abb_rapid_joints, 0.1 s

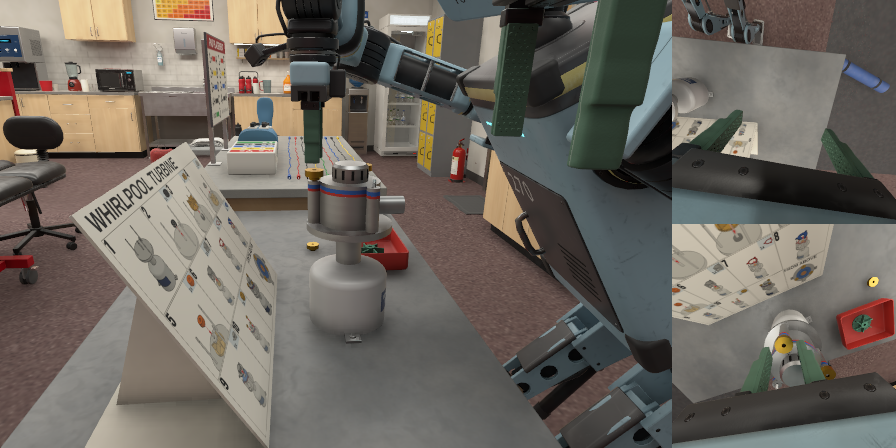R joints 138 2 -83 82 106 -100 -97, 463 60 271, -1 1 -100, -2 -100 -1, 35. L joints 60 121 1 122 131 -100 28, 295 418 348, 0 0 -100, 0 100 0, 110. Torso joints 346. Base. Camera 408 682 375, 3 -95 -32, -100 -4 1
T_ROB_R: MoveAbsJ [138.1,2.2,-82.5,81.6,106.1,-99.9,-97.2], vmax, fine, tool0;
T_ROB_R: g_MoveTo 35.0;
T_ROB_L: MoveAbsJ [59.6,120.8,1.2,121.8,130.6,-100.2,28.0], vmax, fine, tool0;
T_ROB_L: g_MoveTo 110.0;
Set_torso [346.0];
Set_base [0.0,0.0,0.0];

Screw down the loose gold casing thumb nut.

T_ROB_R: MoveAbsJ [136.1,1.8,-80.2,81.7,103.8,-101.9,-123.0], vmax, fine, tool0;
T_ROB_L: MoveAbsJ [59.6,120.7,1.1,121.8,130.6,-100.2,28.0], vmax, fine, tool0;
